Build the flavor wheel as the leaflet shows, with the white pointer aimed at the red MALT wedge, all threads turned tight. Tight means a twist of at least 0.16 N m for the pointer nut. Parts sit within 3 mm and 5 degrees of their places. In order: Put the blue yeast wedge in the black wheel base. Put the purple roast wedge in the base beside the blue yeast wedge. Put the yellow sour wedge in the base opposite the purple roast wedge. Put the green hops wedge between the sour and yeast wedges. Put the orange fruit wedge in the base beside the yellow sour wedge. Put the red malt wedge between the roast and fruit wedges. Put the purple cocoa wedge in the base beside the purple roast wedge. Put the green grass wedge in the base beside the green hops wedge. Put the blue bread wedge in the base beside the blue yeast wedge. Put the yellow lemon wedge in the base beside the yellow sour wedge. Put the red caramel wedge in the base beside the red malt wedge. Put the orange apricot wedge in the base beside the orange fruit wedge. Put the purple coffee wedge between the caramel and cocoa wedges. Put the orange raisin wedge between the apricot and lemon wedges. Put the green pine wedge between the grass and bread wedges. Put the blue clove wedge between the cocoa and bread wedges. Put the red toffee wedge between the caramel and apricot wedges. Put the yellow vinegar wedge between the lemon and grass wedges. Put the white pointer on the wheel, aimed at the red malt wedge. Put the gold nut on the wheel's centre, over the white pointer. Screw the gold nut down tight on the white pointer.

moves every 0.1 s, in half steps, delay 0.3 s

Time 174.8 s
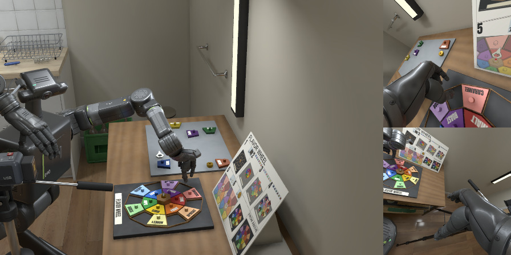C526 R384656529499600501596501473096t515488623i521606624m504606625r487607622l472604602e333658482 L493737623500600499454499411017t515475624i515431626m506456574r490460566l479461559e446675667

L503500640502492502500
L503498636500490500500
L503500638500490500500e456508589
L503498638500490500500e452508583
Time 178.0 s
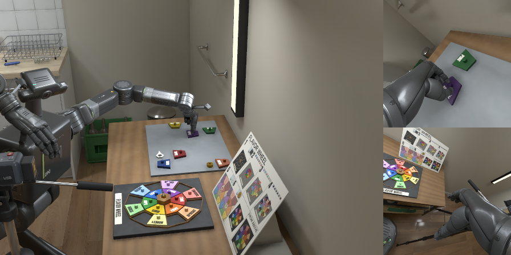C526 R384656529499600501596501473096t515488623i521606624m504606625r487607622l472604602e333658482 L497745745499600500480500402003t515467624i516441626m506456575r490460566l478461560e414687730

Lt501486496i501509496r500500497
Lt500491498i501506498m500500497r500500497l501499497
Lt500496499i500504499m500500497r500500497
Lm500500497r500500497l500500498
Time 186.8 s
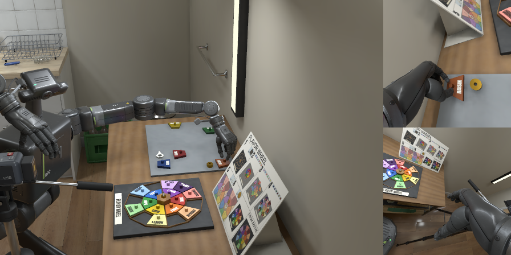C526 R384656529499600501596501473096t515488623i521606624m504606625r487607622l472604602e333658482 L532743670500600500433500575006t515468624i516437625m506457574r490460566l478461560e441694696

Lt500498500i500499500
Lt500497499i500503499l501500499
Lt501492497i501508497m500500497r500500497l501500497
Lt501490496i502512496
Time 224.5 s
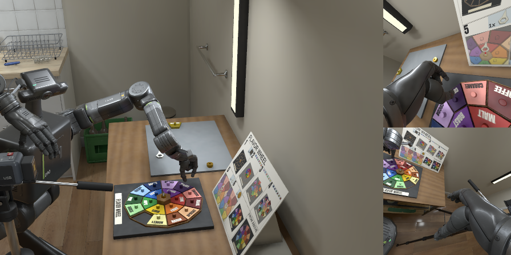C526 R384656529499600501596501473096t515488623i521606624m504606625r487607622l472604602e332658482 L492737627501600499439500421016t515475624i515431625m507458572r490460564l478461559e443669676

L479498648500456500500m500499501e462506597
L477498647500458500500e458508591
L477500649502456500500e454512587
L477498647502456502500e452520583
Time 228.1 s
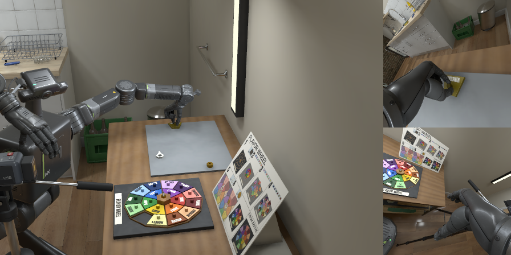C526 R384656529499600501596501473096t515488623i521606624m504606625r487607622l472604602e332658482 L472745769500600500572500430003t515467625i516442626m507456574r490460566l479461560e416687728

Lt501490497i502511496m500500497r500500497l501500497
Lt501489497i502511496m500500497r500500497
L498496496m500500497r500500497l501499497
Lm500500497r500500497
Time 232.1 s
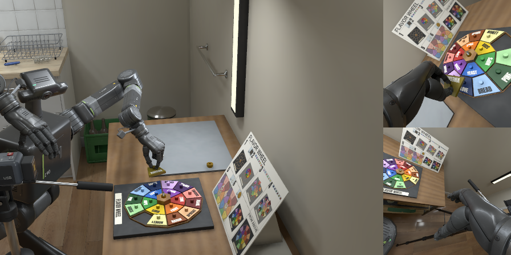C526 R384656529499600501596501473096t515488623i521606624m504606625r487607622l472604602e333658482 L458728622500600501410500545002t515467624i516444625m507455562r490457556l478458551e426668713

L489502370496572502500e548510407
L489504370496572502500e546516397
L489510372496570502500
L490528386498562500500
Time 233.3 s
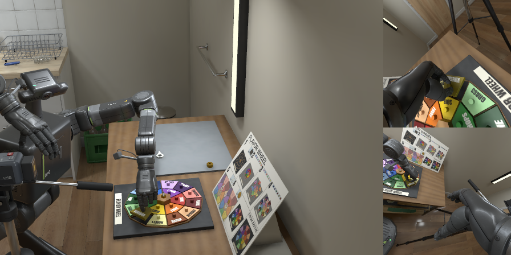C526 R384656529499600501596501473096t515488623i521606624m504606625r487607622l472604602e333658482 L452737569500600500493500600002t515467624i516444625m507455562r490457556l478458551e446678670

hold
hold
L500498506
hold
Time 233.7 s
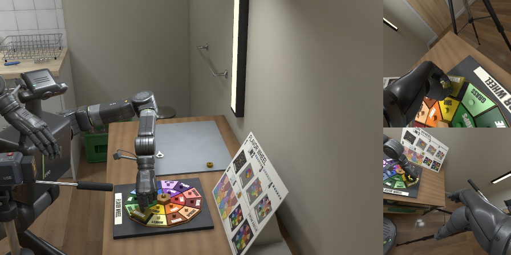C526 R384656529499600501596501473096t515488623i521606624m504606625r487607622l472604602e333658482 L452737568500600500493500600002t516465624i517443626m507455562r490457556l478458551e446678670

hold
hold
L496506508494498504500
L496516512490496508500e500516522
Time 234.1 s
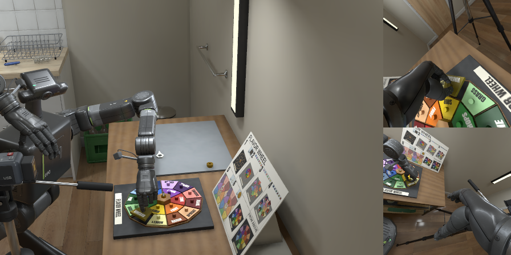C526 R384656529499600501596501473096t515488623i521606624m504606625r487607622l472604602e333658482 L453737569500600500493500600002t516465624i517443626m507455562r490457556l478458551e446678670

L498524512488496510500
L502524510488498508500
L504518510494500504500
L504508510500500498500t501492498i500509497
L500504504510500492500t500497499i500503499
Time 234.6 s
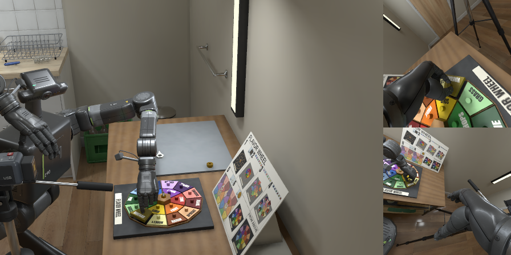C526 R384656529499600501596501473096t515488623i521606624m504606625r487607622l472604602e333658482 L452740570496600495491504599002t516465624i517443626m507455562r490457556l478458551e447681673

L496508498516500488500t500501500i500499500
L496506496t500501500i501499500
L498500500506500496500t500502500i500499500
Lt500502500i500497500
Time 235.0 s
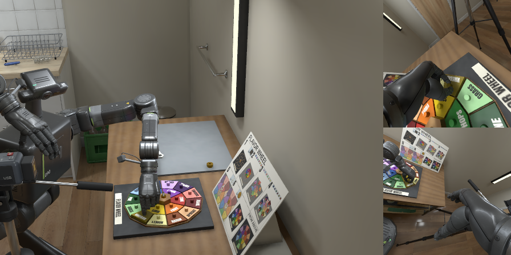C526 R384656529499600501596501473096t515488623i521606624m504606625r487607622l472604602e333658482 L453743571496600494491505599002t515466624i516442626m507455562r490457556l478458551e447683674

L498496502t501503500i500495500
L498488502t501502500i500495500
L498474502t500500499
L498458502t499499500i499498500m500501505r500502503l500501501
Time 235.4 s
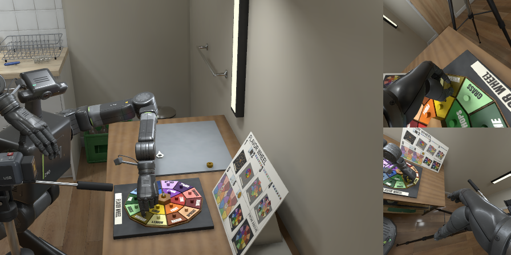C526 R384656529499600501596501473096t515488623i521606624m504606625r487607622l472604602e333658482 L453744570500600500491500600006t515468624i517441626m507455562r490457556l478458551e447681671

L498450502i499500500m500501506r500502506l501502505e494474504
L498454502m499500506r500501504l501501504
L500468502m499499504r500499505l501501506
L500484502m500499503r500500505
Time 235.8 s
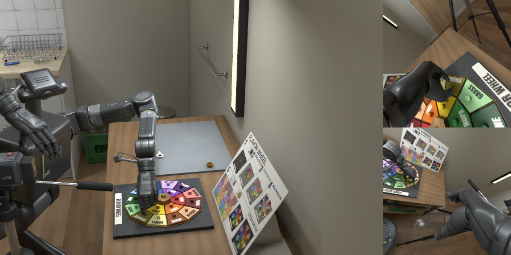C526 R384656529499600501596501473096t515488623i521606624m504606625r487607622l472604602e333658482 L453740570500600501491499600009t516470624i517436626m507455564r490458556l477459551e446679671

Lm500500502l501501503
Lm500500502
Ll500500501
Lm500500502r500500501
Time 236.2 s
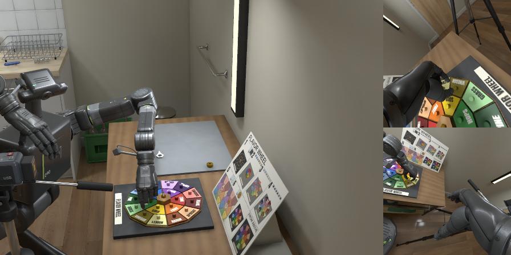C526 R384656529499600501596501473096t515488623i521606624m504606625r487607622l472604602e333658482 L453733570500600500491500600009t515469624i516436626m506455570r490459564l478461558e446676672

Lt500502500i499499500
L498498502t499510502i498488502
Lt499525502i498473501m500501501
Lt500534499i500467498
Lt501531497i501472496
hold
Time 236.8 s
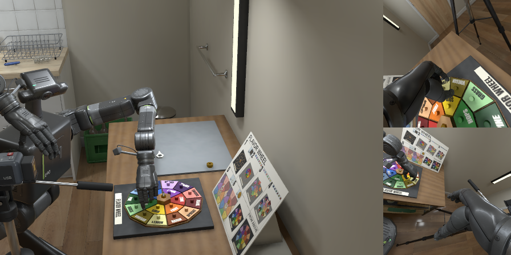C526 R384656529499600501596501473096t515488623i521606624m504606625r487607622l472604602e333658482 L453733570500600501491499600020t514476626i515428628m506455573r490459566l478461560e446676672

hold
Lt500503499
hold
L498494510498504500500t500491501i500510501
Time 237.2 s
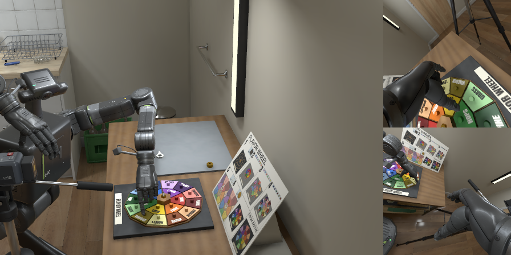C526 R384656529499600501596501473096t515488623i521606624m504606625r487607622l472604602e333658482 L453733570500600501491499600070t515510623i515395624m506456574r490459566l478461560e446676672

L501488526498512500500t500485502i500515502
L501484554498526500500t500486499i500515496
L502486588500542500500t500488492i500513488
L502492616500556500500t500488485i501512483e486542588
L505496630500564500500t501490485i501508488e482540582
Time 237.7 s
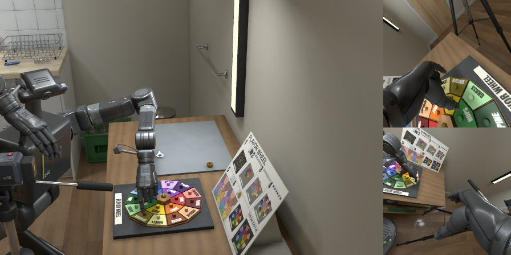C526 R384656529499600501596501473096t515488623i521606624m504606625r487607622l472604602e333658482 L453732573500600500496500600054t515501625i515407625m506456574r490459566l478461560e445678676

L505498634500566500500t500496491e478538576
L505498636500568502500t499499498i499499500e477532565
L503498634500568502500t500496498i500503499m500500499r500500499l501500499
L505498634502568502500t500499499i500501499m500500501r500501500l501500500
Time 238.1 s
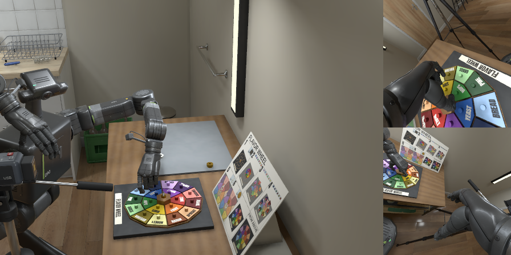C526 R384656529499600501596501473096t515488623i521606624m504606625r487607622l472604602e333658482 L454731592501600499527500596032t516486611i516422609m506456574r490459566l478461560e443684689

L505500634502568500500t500498500i500503499m500501500
L505500636502568500500t500500499i500499500m500500501e479504536
L505500636502568500500e477500537
L505498634502566500500e479500532
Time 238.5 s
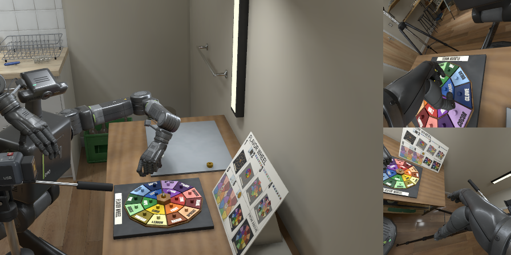C526 R384656529499600501596501473096t515488623i521606624m504606625r487607622l472604602e333658482 L455731618500600499567501575028t516483607i516425607m506456574r490460566l479461559e439689702

L505498630502564500500e479500530
L505498618504558500500e479496528
L504500608504554500500e477472527
L504512608504554500500e475450525
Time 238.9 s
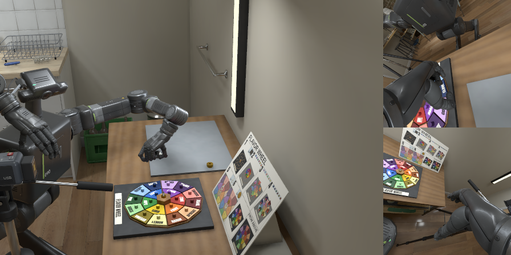C526 R384656529499600501596501473096t515488623i521606624m504606625r487607622l472604602e333658482 L456731644500600498592500538028t516483606i516424607m506456575r490460566l479461560e434691709

L505526618502560500500e467436529
L502542616502558500500e467454529
L502552604502552500500e471484527
L502552576502538500500e480506520
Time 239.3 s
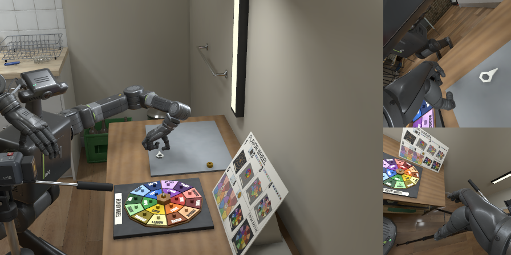C526 R384656529499600501596501473096t515488623i521606624m504606625r487607622l472604602e333658482 L457732666500600499600500501028t516483606i516424607m506456575r490460566l479461560e429686716

L503544544502522500500
L502526518
hold
L498502500
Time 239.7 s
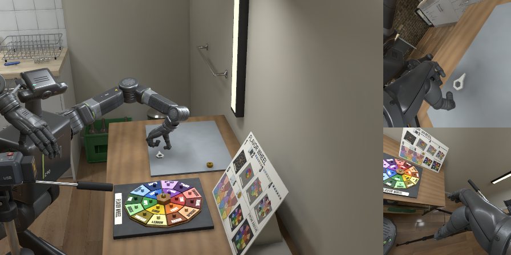C526 R384656529499600501596501473096t515488623i521606624m504606625r487607622l472604602e333658482 L458741685499600498594500467028t516483606i516424607m506456575r490460566l479461560e423682721

L498500500502500498500
hold
L500498500
hold
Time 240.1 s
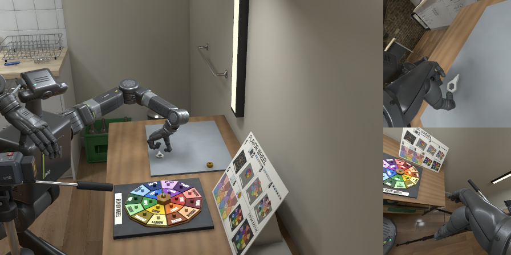C526 R384656529499600501596501473096t515488623i521606624m504606625r487607622l472604602e333658482 L458745688499600499593500463028t516483606i516424607m506456575r490460566l479461560e423683721

hold
L500498498
hold
L500498498
hold
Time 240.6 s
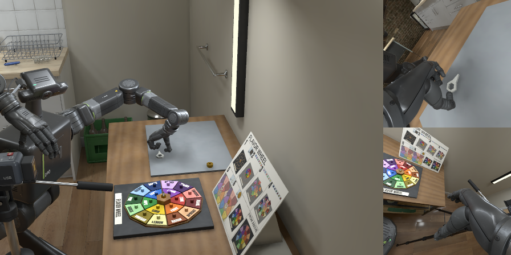C526 R384656529499600501596501473096t515488623i521606624m504606625r487607622l472604602e333658482 L458745688500600500593500463028t516483606i516424607m506456575r490460566l479461560e423683721

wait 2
L498508498
L498520498t500499500
L498528498t500497500i500503500m500500499r500499499l500500499
L500530500t500499500i500502500r500499500l499500500
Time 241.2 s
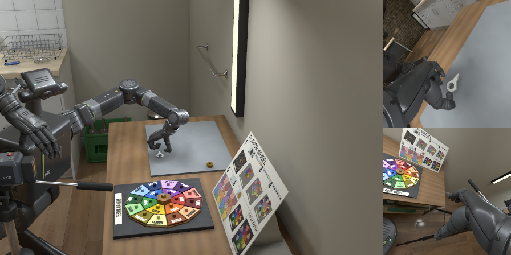C526 R384656529499600501596501473096t515488623i521606624m504606625r487607622l472604602e333658482 L458745687500600500593500463028t516483606i516424607m506456575r490460566l479461560e423683721

L500526500t501496500i501505500l500500501
L500520500t501496500i500505500l500500501
L498512500
L498506500500500500500i500505500
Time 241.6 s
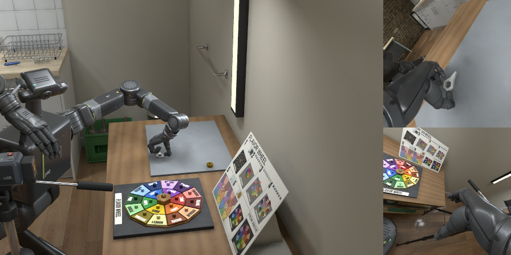C526 R384656529499600501596501473096t515488623i521606624m504606625r487607622l472604602e333658482 L458751687500600500593500463025t516481606i516426607m506456574r490459566l478461559e424685721

Li500505500
Lt500497500
Lt500499500i500501500l501500499
Lt500497499i500502499m500500497r500500497l501500497
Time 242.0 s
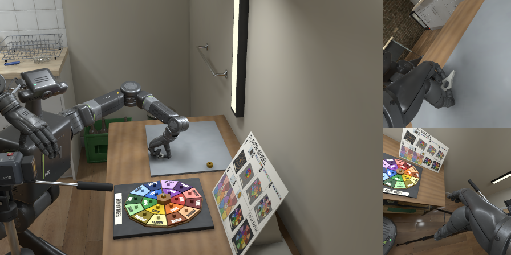C526 R384656529499600501596501473096t515488623i521606624m504606625r487607622l472604602e333658482 L458753687500600500593500463018t517477606i517432607m506456574r490459566l478461560e424686721

hold
Lt501495499i501505499m500500497r500500497l501500497
Lm500500497r500500497l501500497
L500490500m500500497
L500474500m500500497r500500497l500500498
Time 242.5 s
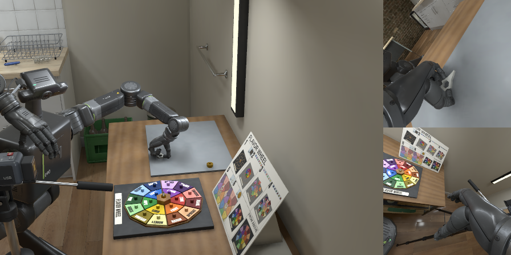C526 R384656529499600501596501473096t515488623i521606624m504606625r487607622l472604602e333658482 L458753687500600500593500463016t517476606i517432607m506456571r490459563l479461557e424686721

L500454496500494500500e498484500
L500434490502486500500t500496498m500500497r500499497l500500498e494474500
L502428480502472500500e500474496
L503430468500454500500m500500497r500499498l500499498e502480496
